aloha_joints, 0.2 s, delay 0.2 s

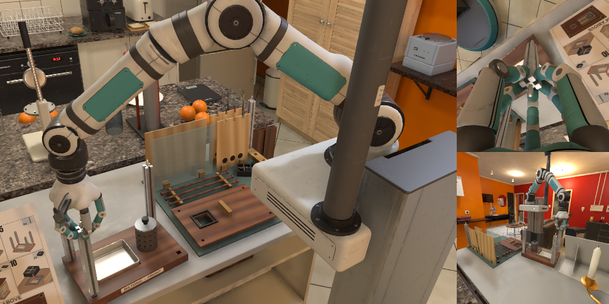R joints -62 49 83 0 47 56, 348 554 260, 0 1 -100, 99 10 0, 18, tips 0 -21 146, 16 -5 146, 8 12 145, -9 12 145, -17 -6 146. Torso joints 985. Base. Camera -428 679 935, 70 -47 -53, -53 -84 5
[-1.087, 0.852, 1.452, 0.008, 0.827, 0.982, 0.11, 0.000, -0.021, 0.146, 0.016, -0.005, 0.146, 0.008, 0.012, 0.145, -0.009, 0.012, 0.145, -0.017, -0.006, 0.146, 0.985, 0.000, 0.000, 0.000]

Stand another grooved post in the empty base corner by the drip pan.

[-1.085, 0.872, 1.444, 0.013, 0.817, 0.976, 0.02, 0.000, 0.003, 0.130, -0.014, -0.003, 0.125, 0.011, -0.005, 0.137, -0.011, -0.004, 0.138, 0.012, -0.007, 0.127, 0.985, 0.000, 0.000, 0.000]
